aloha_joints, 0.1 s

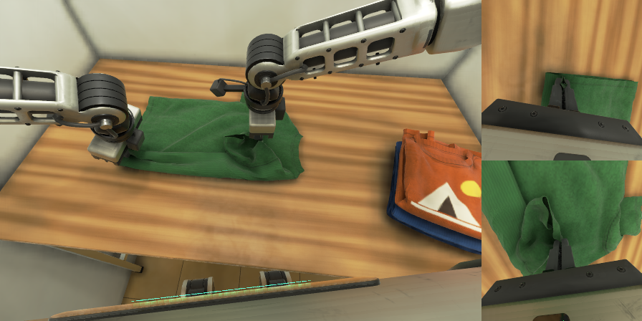R joints 94 25 -113 103 -101 68 -2, 442 -83 843, 16 -3 -99, 98 -12 17, 3. L joints 92 43 -117 114 -119 79 150, 429 229 832, 25 29 -92, 93 -34 15, 3. Torso joints 390. Base. Head -6 57. Camera 109 -7 1249, 54 -5 -84, -10 -99 0
[1.608, 0.756, -2.038, 1.994, -2.078, 1.382, 2.621, 0.02, 1.639, 0.440, -1.972, 1.789, -1.770, 1.193, -0.043, 0.03, 0.390, 0.000, 0.000, 0.000, -0.101, 1.001]

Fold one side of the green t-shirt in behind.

[1.597, 0.757, -2.032, 1.976, -2.067, 1.370, 2.617, 0.00, 1.619, 0.433, -1.972, 1.754, -1.759, 1.184, -0.072, 0.00, 0.390, 0.000, 0.000, 0.000, -0.102, 1.000]
